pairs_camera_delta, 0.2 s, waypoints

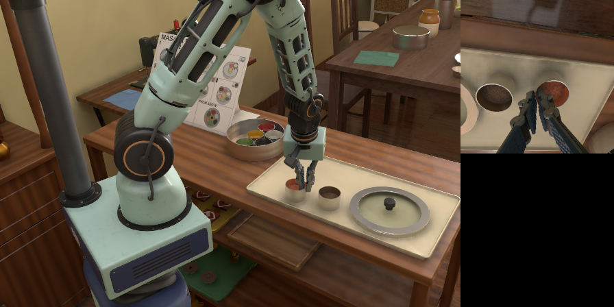R 197 79 1234, 13 69 71, -97 -8 25, 5. Base. Camera 1617, -6 -86 -51

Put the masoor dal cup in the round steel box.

position x=+0 y=-6 z=-4 grip=-5 | base forward=+0 left=+0 turn_left=+0.0
